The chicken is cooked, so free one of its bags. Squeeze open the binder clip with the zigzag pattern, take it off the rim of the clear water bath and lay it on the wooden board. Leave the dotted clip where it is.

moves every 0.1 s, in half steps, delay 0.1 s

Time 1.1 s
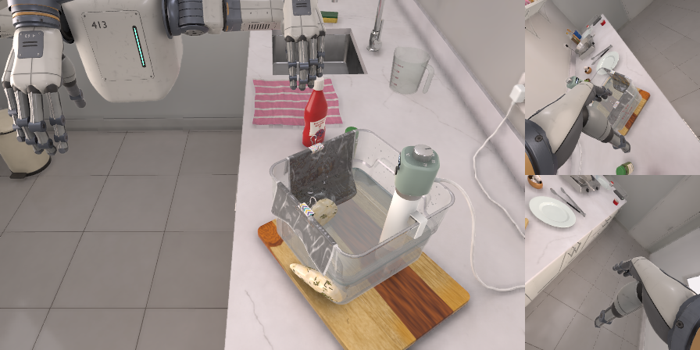C543 R426586374501600500505500400096t515488623i521606624m504606625r487607622l472604602e366564421 L517597430500600500495500600096t515512623i521394624m504394625r487393622l472396602e527596501

hold
R500498500
R500492500e500492500 L500502500e500496506
R500484500e500484500 Le498492510
R500480500e500478500 Le496490514
R500474500e500474500 Le496486517
R500468500e500468500 Le493482519
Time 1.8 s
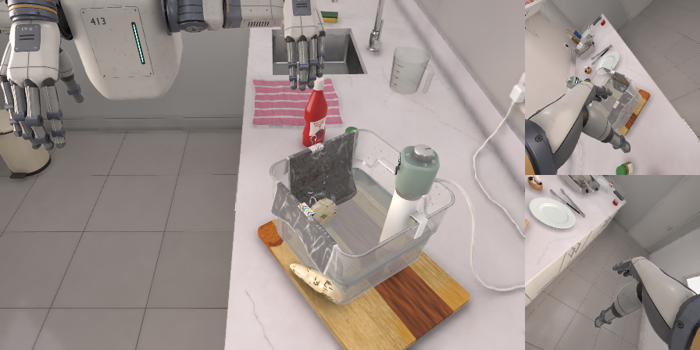C543 R426583374501600500506500400096t515488623i521606624m504606625r487607622l472604602e366561421 L517597430500600500495500600096t515512623i521394624m504394625r487393622l472396602e526595502

R500464500e500462500 Le492478522
R500462500e500462500 Le492478522
R500460500e500462500 Le491476521
R500460500e500460500 Le491474521
R500460500e500460500 Le491474521
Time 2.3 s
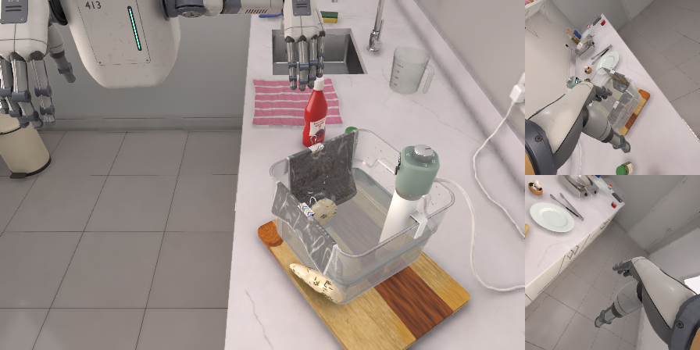C543 R426573374501600500505500400096t515488623i521606624m504606625r487607622l472604602e366551422 L517597430500600500495500600096t515512623i521394624m504394625r487393622l472396602e525589508

R500462500e500462500 Le491474518
R500466500e499466498 L500500500e491474518
R500472500e499470498 Le493476514
R500478500e500476500 Le495482510
R500484500e500484500 L500498500e497488505
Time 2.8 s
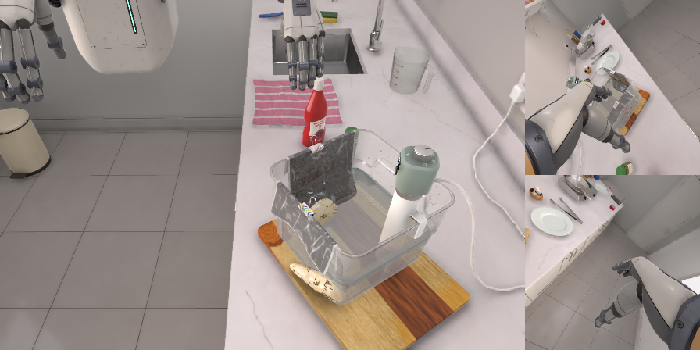C543 R426563374501600500506500400096t515488623i521606624m504606625r487607622l472604602e366541421 L517597430500600500495500600096t515512623i521394624m504394625r487393622l472396602e522582513

R500488500e500490500 Le498492504
hold
L500500500
hold
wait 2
Li498500500m500513500r500505501
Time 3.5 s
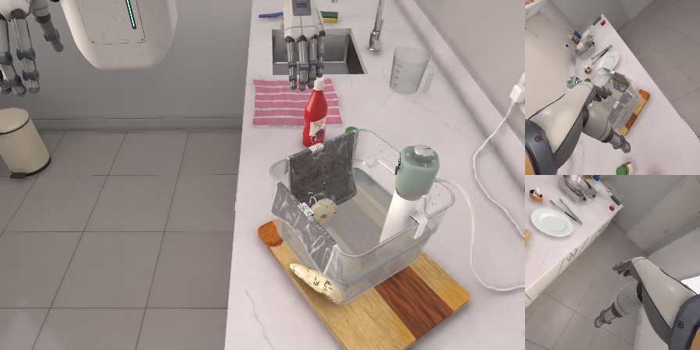C543 R426561374501600500505500400096t515488623i521606624m504606625r487607622l472604602e366539421 L517597430500600500495500600096t515512623i521394624m504394625r487393622l472396602e522580514

Li496500500m500539491r500528499l501515506
Li495500500m501556468r501559478l505546502
Lm502544454r502557452l507562477
Li498500500m502520462r503531449l505545453
Lr501507469l502516461
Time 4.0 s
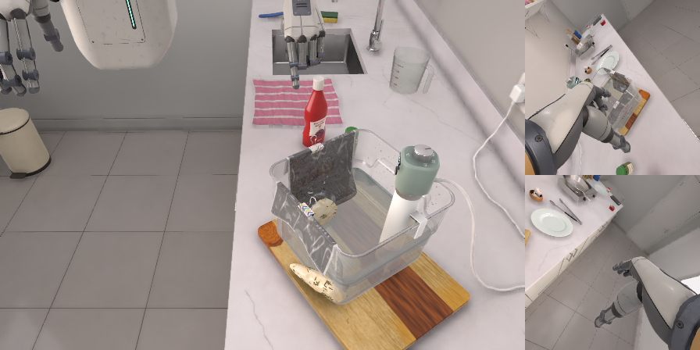C543 R426561374501600500506500400096t515488623i521606624m504606625r487607622l472604602e366539421 L517597430500600500495500600072t515512623i516396624m505455586r490459586l478456592e522580514

Lm500501494l500500480
Ll501500496
Lm500500499l501500498
Ll501500498e499516490
Le499530480
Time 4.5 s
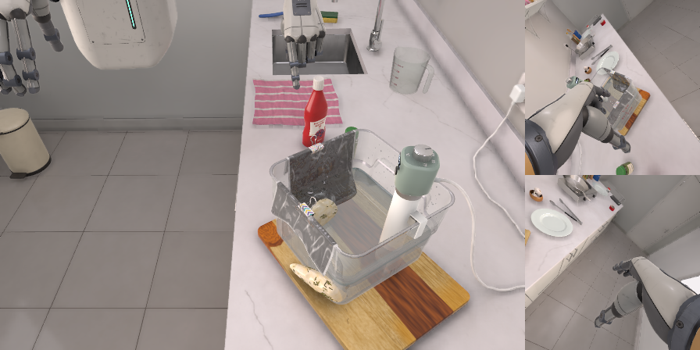C543 R426561374501600500506500400096t515488623i521606624m504606625r487607622l472604602e366539421 L517597430500600500495500600072t515512623i515394624m506456574r490460567l479462561e522580514

Ll500499499e499532480
L500502500e498530479
Le496530477
L499500498e496528477
Le496528474
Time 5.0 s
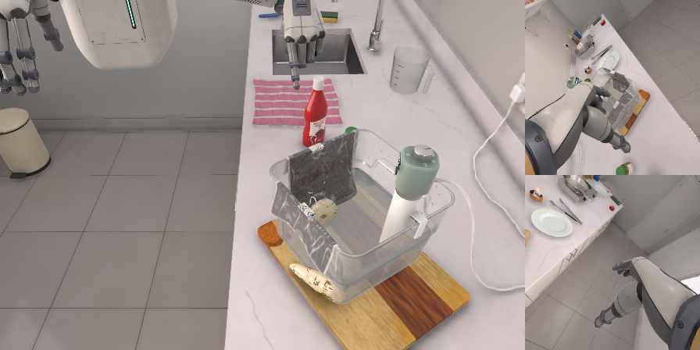C543 R426561374501600500506500400096t515488623i521606624m504606625r487607622l472604602e366539421 L517597430500600500494500600072t515512623i515394624m506456574r490460567l478461560e521588508

Le495530473
Le494530471
L500500500e493528470
Le491528468
L497500500e490528467
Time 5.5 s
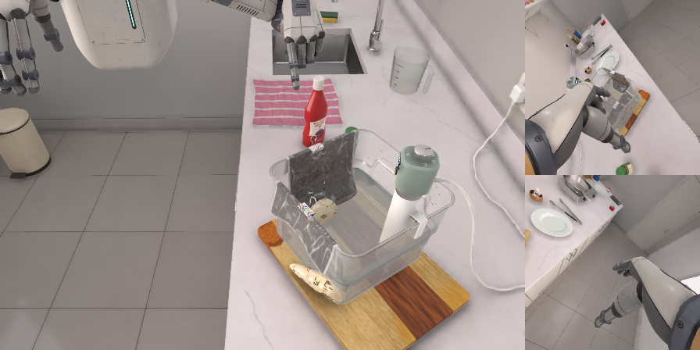C543 R426561374501600500505500400096t515488623i521606624m504606625r487607622l472604602e366539421 L517597430500600500494500600072t515512623i515394624m506456574r490460567l478461560e520596501

Le487528463
Le488528461
L500502494500504500500t500489502i500511502
L500506484500508500500
L501508470500514497500t500487501i500514501
